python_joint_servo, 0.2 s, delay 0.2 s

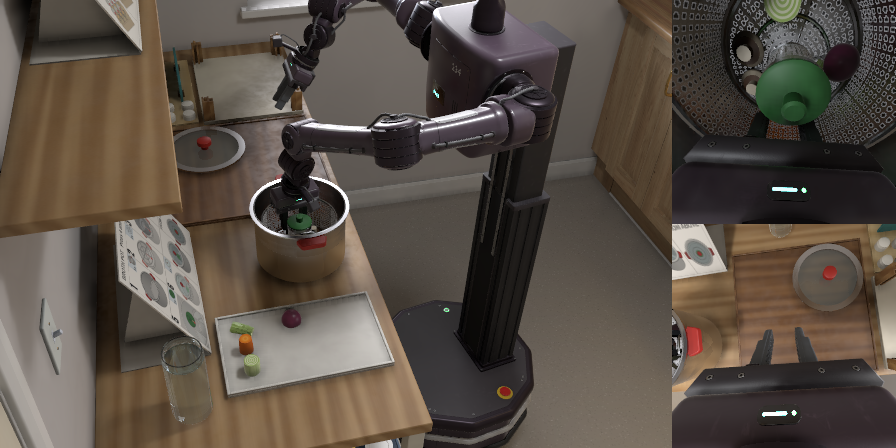R joints 115 91 -104 136 -78 -19 -38, 436 -350 245, 53 -9 -85, -17 -99 0, 31. L joints 92 3 -114 75 -58 10 79, 503 -66 68, 1 -17 -99, 100 8 0, 37. Torso joints 811. Base. Camera 944 1296 1263, -29 -71 -64, -93 37 1
right.servo_j([2.000, 1.594, -1.817, 2.368, -1.363, -0.333, -0.669])
right.gripper.move(0.031)
left.servo_j([1.604, 0.053, -1.986, 1.303, -1.004, 0.172, 1.379])
left.gripper.move(0.037)
torso.move(0.811)
base.move(0.000, 0.000, 0.000)

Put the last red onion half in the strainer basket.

right.servo_j([2.000, 1.593, -1.816, 2.369, -1.364, -0.333, -0.667])
left.servo_j([1.769, 0.101, -1.937, 1.398, -1.099, 0.278, 1.368])
